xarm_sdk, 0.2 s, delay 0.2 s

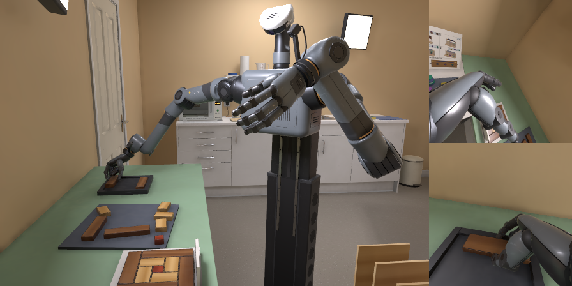R 318 -766 35, 38 32 -87, 55 -83 -7, 20, tips 16 22 123, 26 72 125, 6 45 63, -14 43 57. L 585 179 469, 25 -87 -44, -84 -42 35, 96, tips 17 13 122, 29 -106 123, 6 -107 125, -18 -107 121. Base. Camera 1163 552 524, -77 -61 -20, -62 78 0
right.set_servo_cartesian([317.7, -765.5, 35.4, -175.7, -29.2, 31.3])
right.set_gripper_position(175)
right.move_thumb(16.4, 22.1, 123.2)
right.move_index(25.8, 71.6, 124.8)
right.move_middle(5.6, 45.1, 63.2)
right.move_ring(-13.6, 43.1, 56.6)
left.set_servo_cartesian([585.0, 179.3, 468.9, 141.5, -56.2, -30.2])
left.set_gripper_position(850)
left.move_thumb(16.8, 12.6, 122.0)
left.move_index(29.1, -106.0, 123.5)
left.move_middle(5.6, -106.9, 124.6)
left.move_ring(-18.0, -107.0, 121.0)
base.move(0.0, 0.0, 0.0)

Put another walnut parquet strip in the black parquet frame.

right.set_servo_cartesian([318.6, -769.2, 34.5, -175.7, -29.2, 31.2])
right.set_gripper_position(40)
right.move_thumb(17.3, 29.1, 122.2)
right.move_index(24.8, 64.6, 123.8)
right.move_middle(5.6, 45.2, 63.1)
right.move_ring(-13.5, 43.2, 56.6)
left.set_servo_cartesian([584.7, 179.6, 468.9, 141.5, -56.3, -30.2])
base.move(-0.3, 0.0, 0.0)
